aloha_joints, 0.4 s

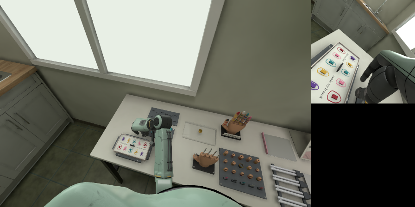R joints -41 7 107 35 -89 -63, 356 408 68, 9 11 -99, -32 94 8, 10, tips 19 36 149, 21 77 150, 8 54 87, -13 48 79. Torso joints 669. Base. Head 41 49. Camera 89 52 847, 50 44 -75, 66 -75 0
[-0.716, 0.121, 1.868, 0.614, -1.559, -1.094, 0.09, 0.019, 0.036, 0.149, 0.021, 0.077, 0.150, 0.008, 0.054, 0.087, -0.013, 0.048, 0.079, 0.669, 0.000, 0.000, 0.000, 0.719, 0.848]

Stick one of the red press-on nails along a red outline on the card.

[-0.502, 0.076, 1.902, 0.668, -1.548, -1.367, 0.10, 0.019, 0.036, 0.149, 0.020, 0.077, 0.150, 0.008, 0.053, 0.089, -0.013, 0.049, 0.080, 0.669, 0.000, 0.000, 0.001, 0.717, 0.849]
